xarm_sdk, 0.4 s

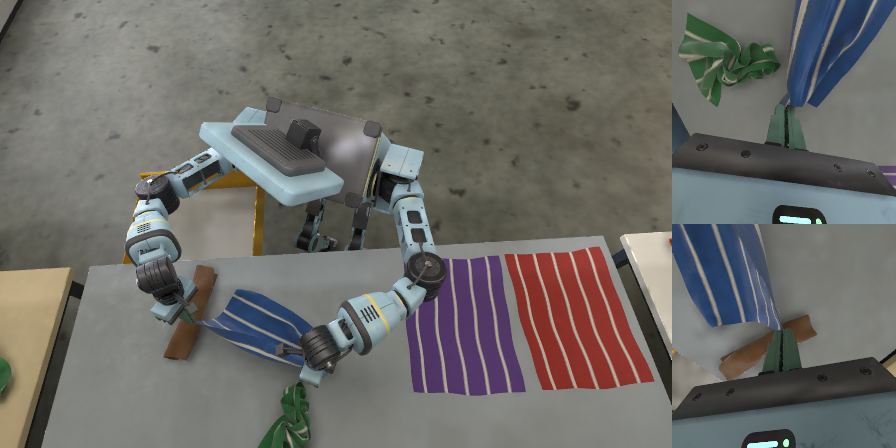R 652 -179 994, 25 10 -96, 97 -4 25, 2. L 652 198 979, 15 -9 -99, -99 -1 -15, 2. Base. Camera 707 327 2000, -41 -20 -89, -34 94 -5
right.set_servo_cartesian([651.8, -179.0, 994.2, 165.5, -6.0, 89.3])
right.set_gripper_position(13)
left.set_servo_cartesian([651.9, 197.7, 978.9, -171.5, -5.1, -90.4])
left.set_gripper_position(18)
base.move(0.0, 0.0, 0.0)

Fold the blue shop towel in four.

right.set_servo_cartesian([610.3, -178.5, 1052.3, 166.1, -6.1, 89.7])
right.set_gripper_position(0)
left.set_servo_cartesian([617.4, 197.2, 1035.9, -172.1, -5.5, -90.3])
left.set_gripper_position(0)
base.move(0.0, -0.1, 0.0)
